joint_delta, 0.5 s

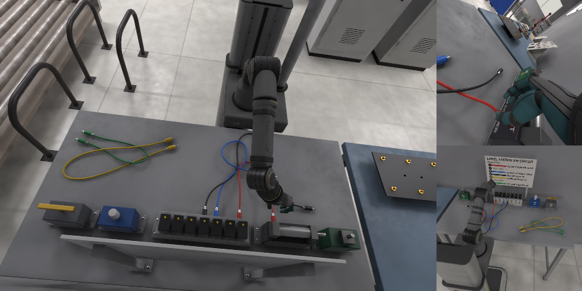R joints 8 42 10 74 35 61 -107, 571 92 88, 12 -1 -99, 5 100 0, 29, tips 12 18 105, 20 60 105, 5 60 105. Torso joints 538. Base. Camera 804 -171 825, -52 6 -85, -7 99 11

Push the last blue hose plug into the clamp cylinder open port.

R519403512624515482483500t500499500i500500500m499500500 B500500500
